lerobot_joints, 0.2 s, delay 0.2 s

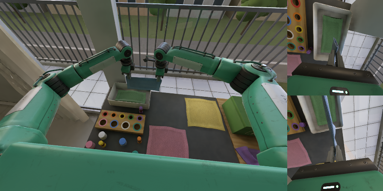R joints 82 20 -88 83 78 -86 -24, 661 -47 227, 10 -1 -100, 99 -5 10, 6. L joints 69 30 -68 87 67 -96 -41, 669 154 225, 9 -1 -100, 99 -5 9, 6. Torso joints 641. Base. Head 5 52. Camera 132 7 722, 61 5 -79, 9 -100 0
{"right_j1.pos": 82.3, "right_j2.pos": 19.8, "right_j3.pos": -87.9, "right_j4.pos": 82.8, "right_j5.pos": 77.6, "right_j6.pos": -86.3, "right_j7.pos": -23.7, "right_grip.pos": 6, "left_j1.pos": 69.2, "left_j2.pos": 29.8, "left_j3.pos": -68.1, "left_j4.pos": 87.1, "left_j5.pos": 67.3, "left_j6.pos": -95.9, "left_j7.pos": -41.4, "left_grip.pos": 6, "t1.pos": 640.8, "forward.pos": 0.0, "left.pos": 0.0, "turn_left.pos": 0.0, "pan.pos": 5.0, "tilt.pos": 52.0}

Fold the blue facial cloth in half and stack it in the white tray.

{"right_j1.pos": 82.9, "right_j2.pos": 9.9, "right_j3.pos": -88.3, "right_j4.pos": 71.5, "right_j5.pos": 76.0, "right_j6.pos": -84.6, "right_j7.pos": -25.2, "right_grip.pos": 7, "left_j1.pos": 69.3, "left_j2.pos": 34.5, "left_j3.pos": -67.0, "left_j4.pos": 83.5, "left_j5.pos": 67.2, "left_j6.pos": -92.4, "left_j7.pos": -49.5, "left_grip.pos": 7, "t1.pos": 640.6, "forward.pos": 0.1, "left.pos": 0.1, "turn_left.pos": 0.0, "pan.pos": 5.1, "tilt.pos": 52.0}
